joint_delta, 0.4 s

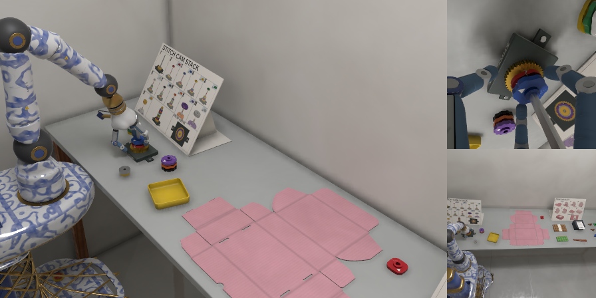R joints 3 -4 3 142 1 24 0, 398 0 832, 32 0 -95, 95 -1 32, 71, tips 0 -44 146, 37 22 147, -38 22 147. Torso joints 384. Base. Camera -276 -1291 1719, 54 64 -54, 77 -63 2

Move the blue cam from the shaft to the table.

R500502502500497498504493t500506500i495497500m505497500
